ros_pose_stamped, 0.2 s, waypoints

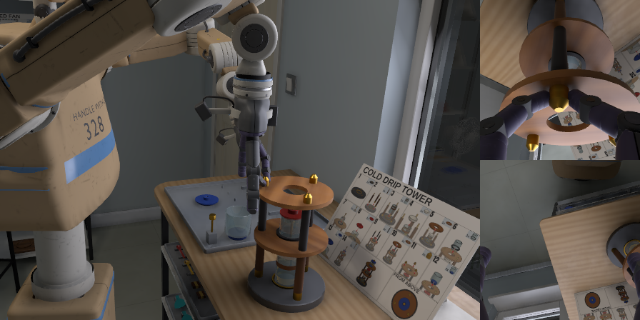R 365 -184 410, 0 0 -100, 0 100 0, 126, tips 0 -74 146, 0 74 147. L 451 140 293, 36 -22 -91, 48 88 -2, 12, tips 0 14 144, 0 -15 146. Base. Camera 274 -857 687, 11 94 -33, 99 -10 5
right_pose: {position: {x: 0.3652, y: -0.1843, z: 0.4104}, orientation: {x: 0.000, y: -1.000, z: 0.000, w: 0.001}}
right_gripper: {position: 0.1261}
right_thumb: {thumb_x: 0.0000, thumb_y: -0.0744, thumb_z: 0.1461}
right_index: {index_x: 0.0000, index_y: 0.0737, index_z: 0.1467}
left_pose: {position: {x: 0.4514, y: 0.1398, z: 0.2928}, orientation: {x: 0.240, y: 0.947, z: -0.062, w: 0.205}}
left_gripper: {position: 0.0123}
left_thumb: {thumb_x: 0.0000, thumb_y: 0.0139, thumb_z: 0.1445}
left_index: {index_x: 0.0000, index_y: -0.0150, index_z: 0.1455}
base: {forward: 0.0000, left: 0.0000, turn_left: 0.000}

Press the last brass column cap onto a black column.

right_pose: {position: {x: 0.3654, y: -0.1844, z: 0.4103}, orientation: {x: 0.000, y: -1.000, z: 0.000, w: 0.001}}
right_index: {index_x: 0.0000, index_y: 0.0736, index_z: 0.1468}
left_pose: {position: {x: 0.4508, y: 0.1406, z: 0.2914}, orientation: {x: 0.241, y: 0.947, z: -0.063, w: 0.205}}
left_gripper: {position: 0.0003}
left_thumb: {thumb_x: 0.0000, thumb_y: 0.0149, thumb_z: 0.1445}
left_index: {index_x: 0.0000, index_y: -0.0160, index_z: 0.1455}
